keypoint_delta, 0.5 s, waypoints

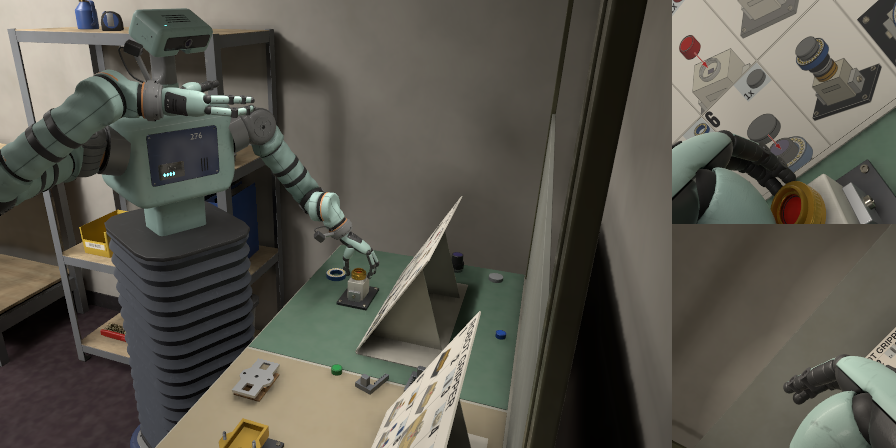R -181 144 941, 69 -5 72, 71 22 -67, 81, tips 13 -10 103, 18 89 104, 3 90 105. L 64 664 1270, -1 100 -1, -99 -1 16, 45, tips 13 -10 105, 20 -68 105, 5 -68 105. Base. Camera 1589, 0 38 92, 100 0 0

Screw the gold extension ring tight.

R499500500501500500501500500 L497500499514500488491499516t500493499i500505500m500507500 B500500500
